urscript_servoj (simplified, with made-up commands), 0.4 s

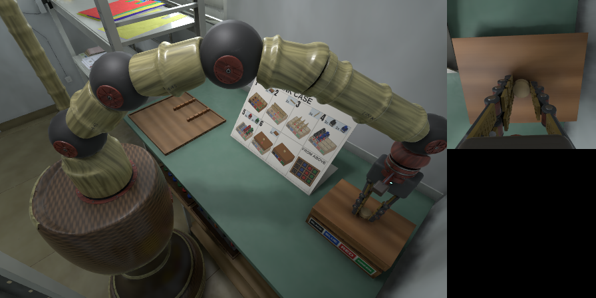R joints 28 47 16 52 -3 65 -46, 715 -373 120, -3 -4 -100, 34 -94 3, 28. Torso joints 258. Base. Camera 231 -543 715, 23 66 -72, 94 -35 -2
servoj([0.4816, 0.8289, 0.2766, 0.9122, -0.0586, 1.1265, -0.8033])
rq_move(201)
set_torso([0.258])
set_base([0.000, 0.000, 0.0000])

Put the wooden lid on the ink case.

servoj([0.4994, 0.8339, 0.2826, 0.9143, -0.0108, 1.1091, -0.8407])
rq_move(221)
set_base([0.000, 0.000, -0.0001])
